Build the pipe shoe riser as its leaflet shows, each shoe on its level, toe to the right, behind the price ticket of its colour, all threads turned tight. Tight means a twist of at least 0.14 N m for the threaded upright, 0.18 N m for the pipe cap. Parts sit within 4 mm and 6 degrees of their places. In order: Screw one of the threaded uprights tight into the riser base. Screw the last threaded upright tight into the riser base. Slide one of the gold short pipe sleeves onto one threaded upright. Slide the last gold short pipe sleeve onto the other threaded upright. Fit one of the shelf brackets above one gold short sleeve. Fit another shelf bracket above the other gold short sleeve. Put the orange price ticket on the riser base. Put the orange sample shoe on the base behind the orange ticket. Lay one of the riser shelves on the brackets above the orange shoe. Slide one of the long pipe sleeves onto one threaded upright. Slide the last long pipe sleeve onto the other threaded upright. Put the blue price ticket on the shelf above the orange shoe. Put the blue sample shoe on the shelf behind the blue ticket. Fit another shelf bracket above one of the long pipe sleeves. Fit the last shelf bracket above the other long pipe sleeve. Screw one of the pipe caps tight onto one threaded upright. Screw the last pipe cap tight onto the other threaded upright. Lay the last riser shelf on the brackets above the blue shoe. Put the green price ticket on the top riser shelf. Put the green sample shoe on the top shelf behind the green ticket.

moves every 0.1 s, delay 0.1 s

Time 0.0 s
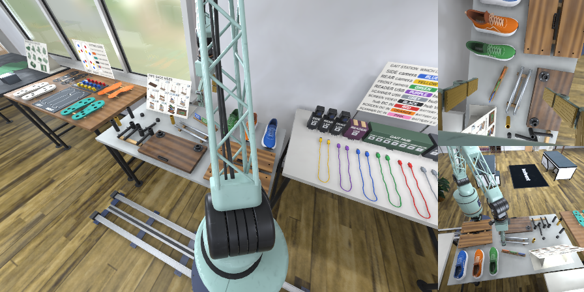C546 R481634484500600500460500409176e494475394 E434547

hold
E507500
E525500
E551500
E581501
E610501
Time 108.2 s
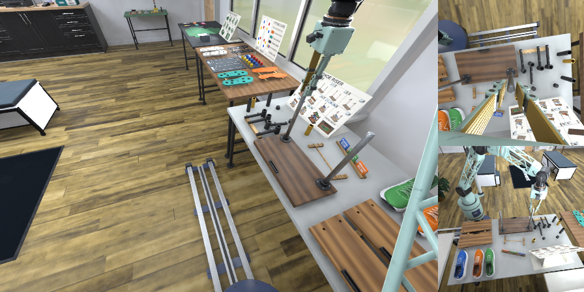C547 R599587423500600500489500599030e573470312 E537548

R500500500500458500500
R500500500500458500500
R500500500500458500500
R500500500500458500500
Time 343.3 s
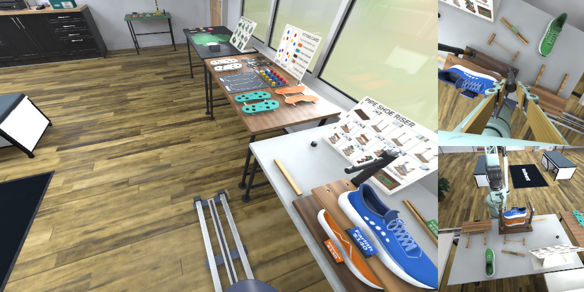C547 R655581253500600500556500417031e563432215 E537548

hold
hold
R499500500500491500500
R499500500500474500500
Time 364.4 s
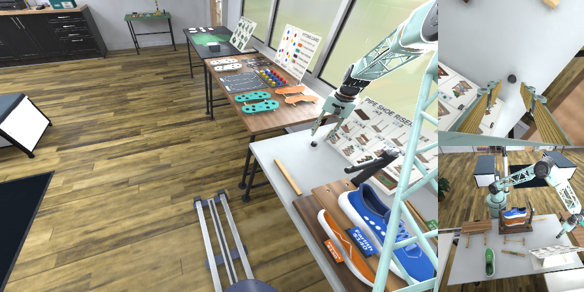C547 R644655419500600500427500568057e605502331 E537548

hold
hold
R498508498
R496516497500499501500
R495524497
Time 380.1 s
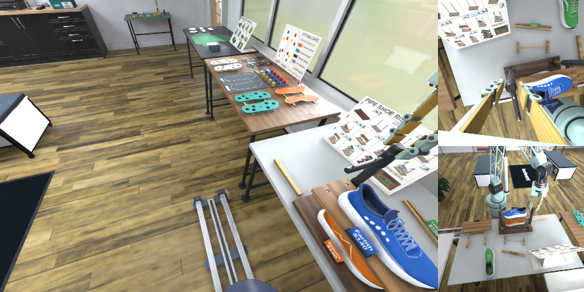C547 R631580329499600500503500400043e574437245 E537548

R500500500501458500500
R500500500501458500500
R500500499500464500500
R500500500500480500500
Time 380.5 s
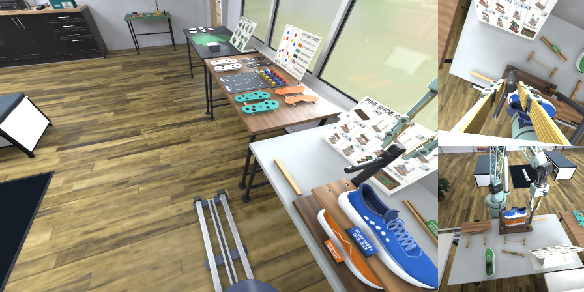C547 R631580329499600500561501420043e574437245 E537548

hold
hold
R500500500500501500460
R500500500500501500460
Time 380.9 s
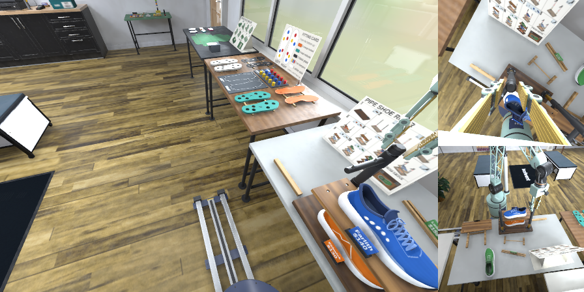C547 R631580329499600500569501427043e574437245 E537548

R500500500500500500460
R500500500500500500490
R500500500500500500490
R500500500500500500490
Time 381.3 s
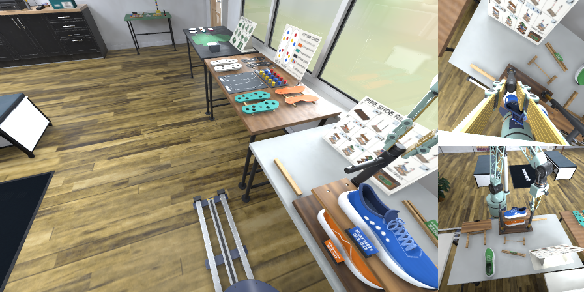C547 R631580329499600500569501427031e574437245 E537548

R500500500500507500500
R500500500500523500500
R500501500500536500500
R500501500500541500500
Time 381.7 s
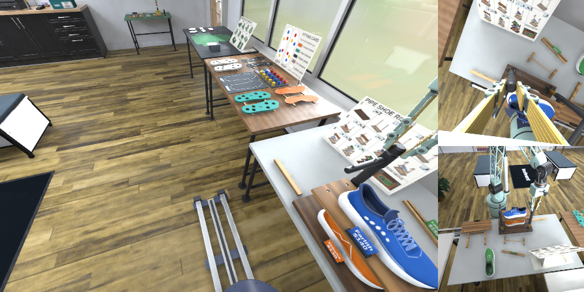C547 R631580329499600500551501414031e573437244 E537548

R500501500499542500500
R500501500499543500500
R500501500499542500500
R500500500499542500500
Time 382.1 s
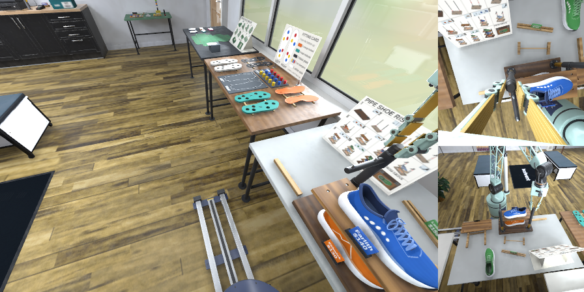C547 R631580329500600501491501400031e573437244 E537548

R500500500499542500500
R500500500499543501500
R500500500499542501500
R500500500499542501500
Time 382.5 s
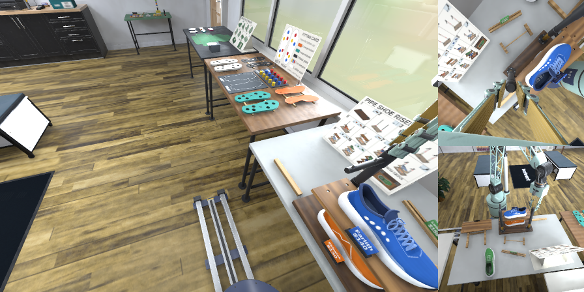C547 R631580329500600501435500424031e573437244 E537548

R500500500499542501500
R500500500499543501500
R500500499499543501500
R500500499500542501500
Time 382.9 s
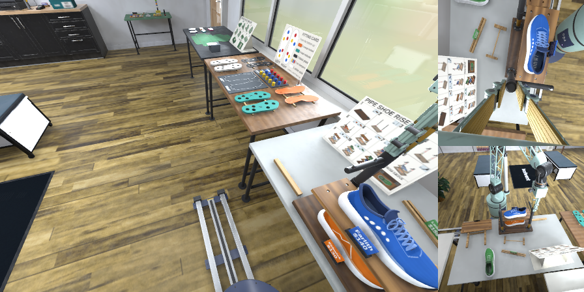C547 R631580329500600500403500477031e573437244 E537548

R500500500500542501500
R500500500500542501500
R500500500499542501500
R500500499500543501500
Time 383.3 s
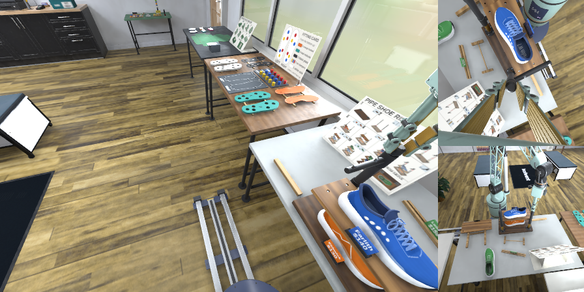C547 R631580329500600500408500538031e573437244 E537548

R500500500500542501500
R500500500500542501500
R500500500500542501500
R500500499500543501500
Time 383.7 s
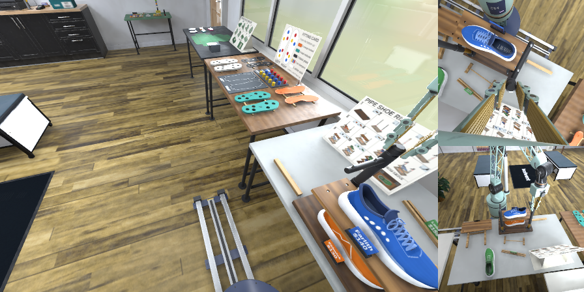C547 R631581329500600500447500585031e573437245 E537548

R500500500500543500500
R500500500500542500500
R499500500500542500500
R500500500500542500500
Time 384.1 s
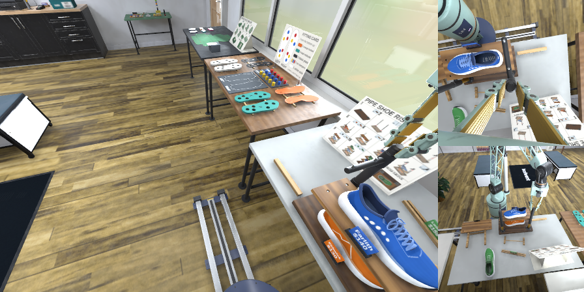C547 R631581329500600500507500600031e574437245 E537548

R500500500500542500500
R500500500500542500500
R500500500500542500500
R500500500500543500500
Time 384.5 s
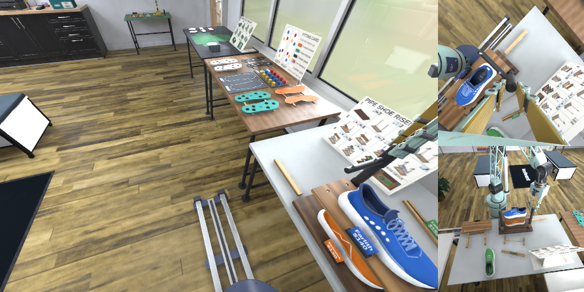C547 R631581329500600500564500577031e573437245 E537548

R500500500500542501500
R500500500500542501500
R500500500500542501500
R500500500500542500500
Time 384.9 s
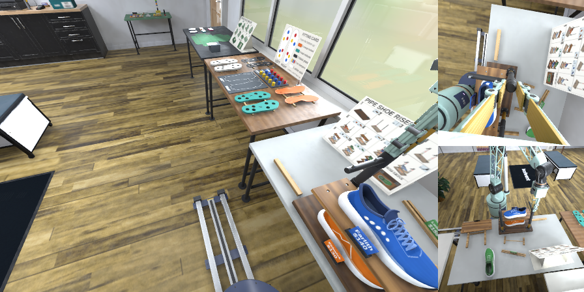C547 R631581329500600500597500525031e573437244 E537548

R500500500500542501500
R500500500500542501500
R500500500500528501500
R500500500500511501500
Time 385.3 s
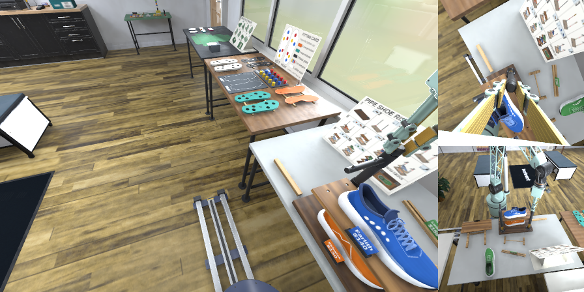C547 R631581329500600500594500465031e573437244 E537548

R500500500500502501500
hold
R500500500500500501511
hold
hold
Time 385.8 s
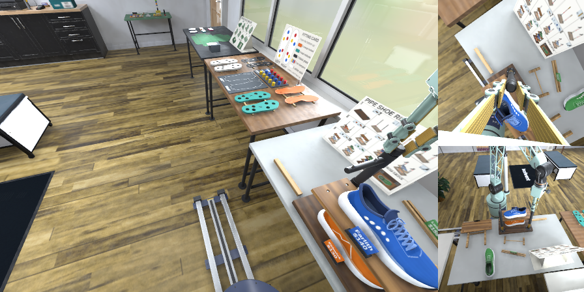C547 R631581329500600500592500461031e573437245 E537548

hold
R500500500500499500500
R500500500500486500500
R500500500500469500500
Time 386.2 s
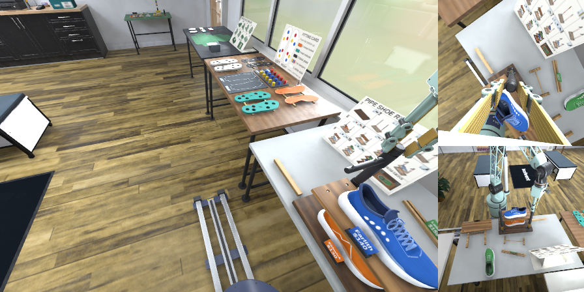C547 R631581329499600500592501462043e574437245 E537548

R500500500500460500500
R500500500500458500500
R500500500501458500500
R500501500501457500500
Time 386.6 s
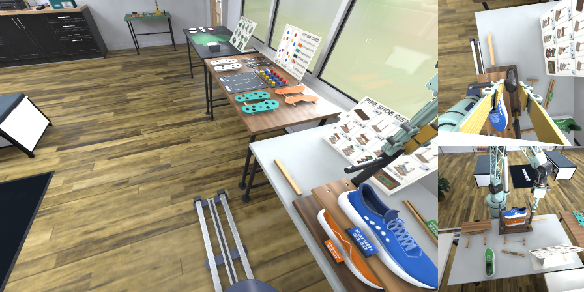C547 R631581329499600500599501513043e574437245 E537548

R500500500500458500500
R500500501500458500500
R500500500500458500500
R500500499500458500500
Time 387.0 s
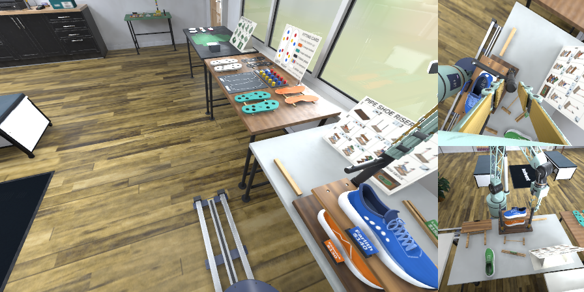C547 R631581329499600500573501569043e574437245 E537548

R500500500500458500500
R500500500501458500500
R500500500501457500500
R500500500500458500500
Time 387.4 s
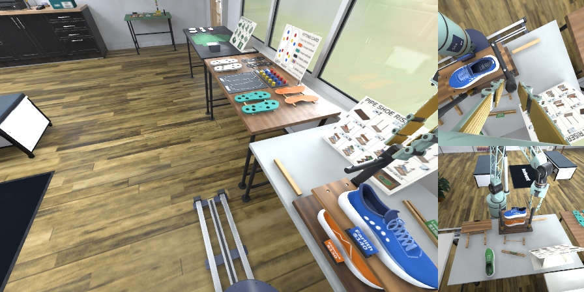C547 R631581329499600500518500598043e574437245 E537548

R500500501500458499500
R500500500500458500500
R500500499500458500500
R501500500500458500500
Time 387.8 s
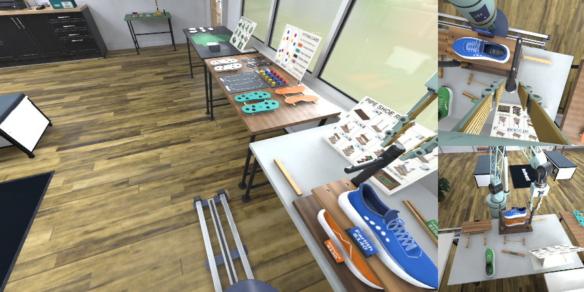C547 R631581329499600500457500590043e574437245 E537548

R500500500501458500500
R500500500501458500500
R500500500500458500500
R500500500500458500500
